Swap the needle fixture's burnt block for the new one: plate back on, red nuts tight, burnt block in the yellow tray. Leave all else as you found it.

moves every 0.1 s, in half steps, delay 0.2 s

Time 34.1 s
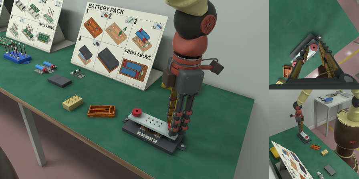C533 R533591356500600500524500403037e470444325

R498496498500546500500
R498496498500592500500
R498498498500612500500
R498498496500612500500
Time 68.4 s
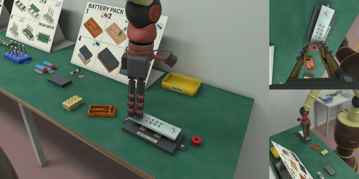C533 R508591373500600500461500408037e457440333

R498496498500614500500
R500496498500612500500
R500498498500612500500
R500498498500612500500
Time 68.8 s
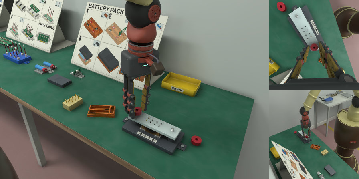C533 R508591373500600500405500467037e457440333

R498496498500612500500
R498496498500614500500
R498496496500614500487
R498496496500612498500
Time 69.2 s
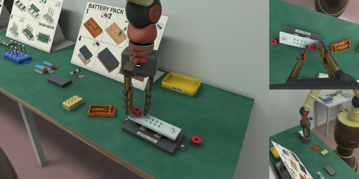C533 R508591373500600500412500547037e457440333

R498496498500604498500
R498496498500564500500
R500498498502514500500
R500498498502456500500
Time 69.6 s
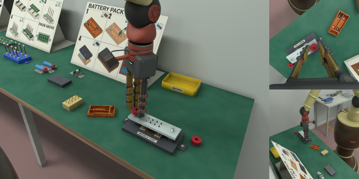C533 R508591373501600500470501595037e457440333

R498496498500412500500
R498496500500390500500
R498496500500388500500
R498496500500388500495
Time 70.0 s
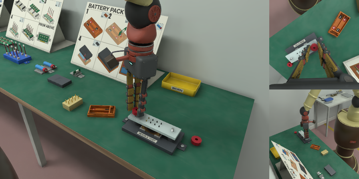C533 R508591372500600500436500576028e457440333

R498496498500386500500
R498496498500386500500
R498496498500386500500
R498496498500388502500
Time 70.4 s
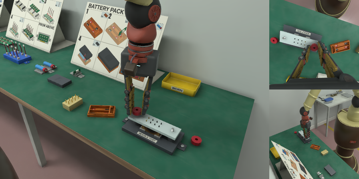C533 R508591373501600500400501504028e457440333

R498496498500388502500
R498496498500388500500
R498496498500386500500
R498496498500388500500
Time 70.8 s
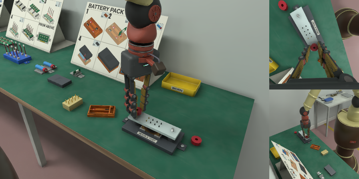C533 R508591373500600500429500430028e457440333

R500496498500388500500
R500496498500388500500
R500496498500396500500
R498494498500434500500
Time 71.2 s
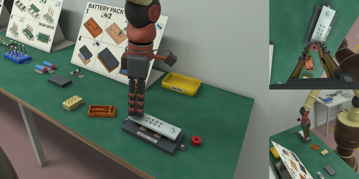C533 R508591373501600500504500400028e457440333

R498490498
R500492496502496500500
R500494496
Re513498511
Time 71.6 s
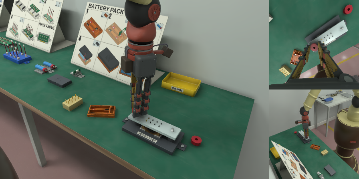C533 R508590373501600500542499409028e456439333

hold
hold
R498492498
R498486498500504500500
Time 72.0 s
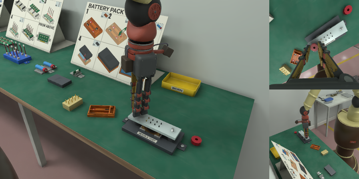C533 R508590373500600500542500409028e457438333

R496472504500514500500
R493464517500524500500
R483466543500540500500
R475476568500552500500
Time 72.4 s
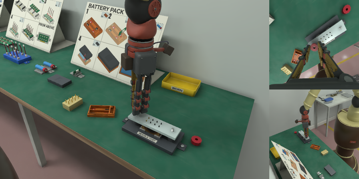C533 R508586374501600500536500407028e455436332

R471490585500558500500
R471504587500558500500
R475528564502560502500
R483548539502560500500
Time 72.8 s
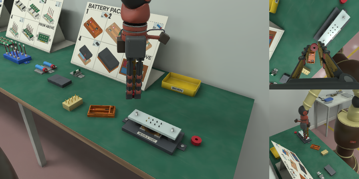C533 R503583389501600499499499400028e452438341

R493564515502556500500
R496568502502550500500
R500558496502538500500
R498540496502524498500
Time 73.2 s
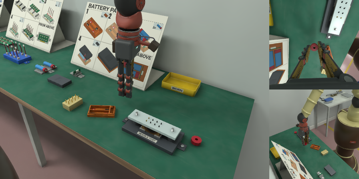C533 R500594397500600499458499409028e455446348

R498522496502512498500
R498510496502504500516
hold
hold
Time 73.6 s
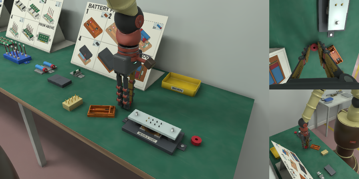C533 R500603397501600500444500417028e457450350

hold
hold
hold
hold
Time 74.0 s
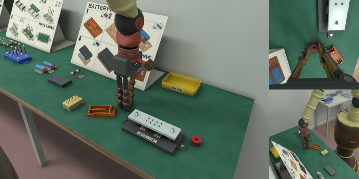C533 R500603397500600500444500417034e458450350

hold
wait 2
R498488498
R498474498
R500450498
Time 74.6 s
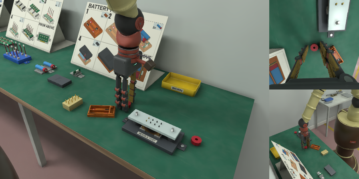C533 R500603397500600500444500417044e457450350

R500432496
R503422490
R510426479498500500514
R529444456
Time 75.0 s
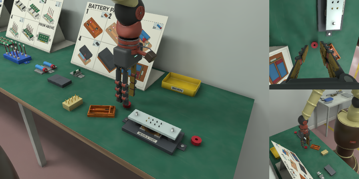C533 R500592397500600501444501417044e453442345

R545468428
R555486409
R560494401500500500500
R557504403
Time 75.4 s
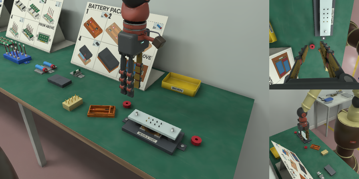C533 R507583386500600500444500417050e455437336

R549514414
R534530441
R519542466
R509544485
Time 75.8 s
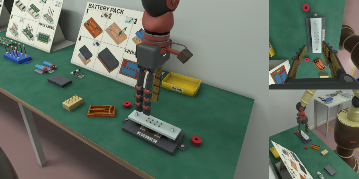C533 R519585367500600501444500417058e461438328

R502536494
R498524496
R496512496
R498502498
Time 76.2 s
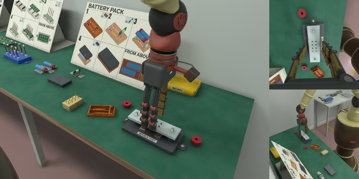C533 R521594364500600500444500417058e466443330

hold
R500498498
hold
hold
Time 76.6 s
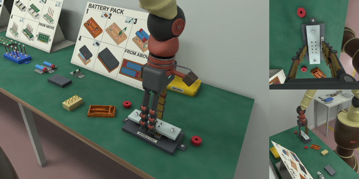C533 R521595364500600500444500417058e466444330

hold
R498496498500500500478
hold
hold
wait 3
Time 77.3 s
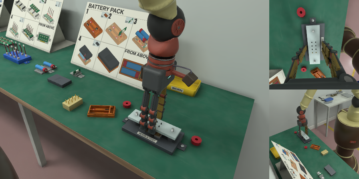C533 R521595364500600500444500417057e466444330

hold
hold
hold
hold
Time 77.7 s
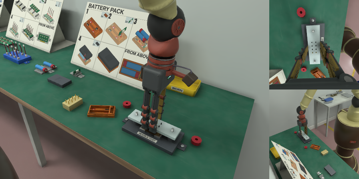C533 R521595364500600500444500417043e466444330

R500494498502500500490
R500492498
R498486498
R498482498
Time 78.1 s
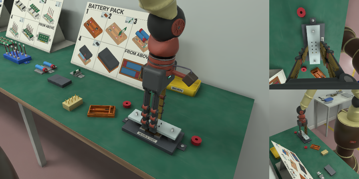C533 R521595364500600500444500417043e466443330

R498476498
R498470498
R502462504
R509456515
